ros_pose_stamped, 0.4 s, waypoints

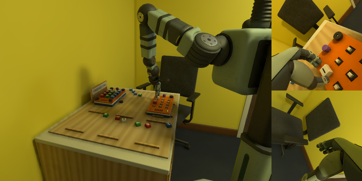R 460 -248 245, 0 0 -100, 100 -10 0, 81, tips 13 -10 103, 18 89 104, 3 90 105, -11 90 102. L 445 234 69, -2 0 -100, -87 50 2, 32, tips 12 -17 104, 20 -61 105, 6 -61 105, -9 -35 50. Base. Camera -449 585 433, 92 -21 -33, -23 -97 0
right_pose: {position: {x: 0.4597, y: -0.2483, z: 0.2452}, orientation: {x: -0.741, y: -0.672, z: -0.001, w: 0.001}}
right_gripper: {position: 0.0806}
right_thumb: {thumb_x: 0.0125, thumb_y: -0.0104, thumb_z: 0.1033}
right_index: {index_x: 0.0177, index_y: 0.0890, index_z: 0.1043}
right_middle: {middle_x: 0.0033, middle_y: 0.0896, middle_z: 0.1053}
right_ring: {ring_x: -0.0105, ring_y: 0.0899, ring_z: 0.1022}
left_pose: {position: {x: 0.4449, y: 0.2342, z: 0.0686}, orientation: {x: 0.500, y: -0.866, z: -0.005, w: 0.007}}
left_gripper: {position: 0.0319}
left_thumb: {thumb_x: 0.0124, thumb_y: -0.0168, thumb_z: 0.1044}
left_index: {index_x: 0.0202, index_y: -0.0611, index_z: 0.1051}
left_middle: {middle_x: 0.0058, middle_y: -0.0614, middle_z: 0.1046}
left_ring: {ring_x: -0.0087, ring_y: -0.0353, ring_z: 0.0500}
base: {forward: 0.0000, left: 0.0000, turn_left: 0.000}

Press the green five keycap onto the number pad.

right_pose: {position: {x: 0.4596, y: -0.2489, z: 0.2449}, orientation: {x: -0.741, y: -0.672, z: -0.001, w: 0.000}}
left_pose: {position: {x: 0.4380, y: 0.2570, z: 0.0875}, orientation: {x: 0.530, y: -0.848, z: -0.006, w: 0.007}}
left_gripper: {position: 0.0329}
left_thumb: {thumb_x: 0.0125, thumb_y: -0.0165, thumb_z: 0.1044}
left_index: {index_x: 0.0202, index_y: -0.0619, index_z: 0.1051}
left_middle: {middle_x: 0.0058, middle_y: -0.0622, middle_z: 0.1046}
left_ring: {ring_x: -0.0088, ring_y: -0.0344, ring_z: 0.0542}
base: {forward: -0.0001, left: -0.0001, turn_left: 0.000}
